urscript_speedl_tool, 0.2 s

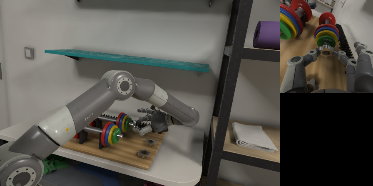R 23 428 1013, -82 41 41, 29 -32 90, 33, tips 0 -30 175, 30 95 176, 0 26 177, -30 95 176. Base. Camera 522, 2 24 97, 100 -9 0

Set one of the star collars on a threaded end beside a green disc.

speedl(in_tool([-0.001, 0.006, 0.000, 0.25, 0.02, 0.57]), a=5)
rq_move(224)
set_thumb([0.000, 0.000, 0.000])
set_index([0.000, 0.000, 0.000])
set_middle([0.000, 0.000, 0.000])
set_ring([0.000, 0.000, 0.000])
set_base([0.000, 0.000, 0.00])
